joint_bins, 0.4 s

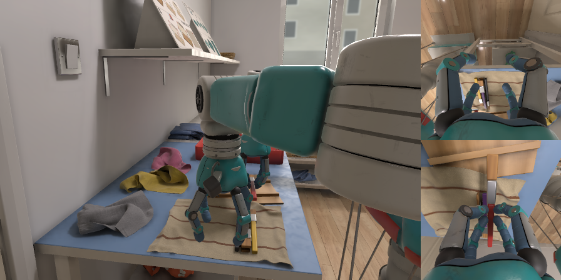R joints 96 39 -75 111 95 -85 -46, 388 -54 87, 0 3 -100, -74 67 2, 15, tips 0 -14 123, 15 0 123, 0 14 123, -15 0 123. L joints 94 62 -76 111 -80 87 110, 443 208 111, -1 1 -100, 74 67 0, 70, tips 0 42 123, 41 0 123, 0 -42 123, -41 0 123. Torso joints 296. Base. Camera 405 646 371, 12 -96 -24, -99 -13 0

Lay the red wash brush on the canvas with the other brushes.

130 78 117 88 114 131 144 1 128 128 128 128 128 128 128 128 128 128 128 128 128 128 128 128 128 128 128 143 128 128 128 128 128 128 128 128 128 128 128 128 128 128 128 128
